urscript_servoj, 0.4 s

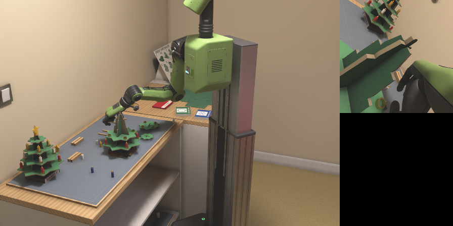R joints -13 31 125 -76 22, 409 -334 128, 1 -29 -96, 98 -17 7, 12, tips 17 28 106, 17 66 108, 6 43 73, -10 40 66. Torso joints 800. Base. Camera 924 1445 949, -40 -83 -38, -90 44 -1
servoj([-0.2314, 0.5393, 2.1838, -1.3341, 0.3837])
rq_move(224)
set_thumb([0.017, 0.028, 0.106])
set_index([0.017, 0.066, 0.108])
set_middle([0.006, 0.043, 0.073])
set_ring([-0.010, 0.040, 0.066])
set_torso([0.800])
set_base([0.000, 0.000, 0.0000])

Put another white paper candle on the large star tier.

servoj([-0.4749, 0.7910, 2.2847, -1.2199, 0.6285])
rq_move(220)
set_thumb([0.018, 0.027, 0.106])
set_index([0.017, 0.067, 0.108])
set_base([0.000, 0.000, 0.0001])
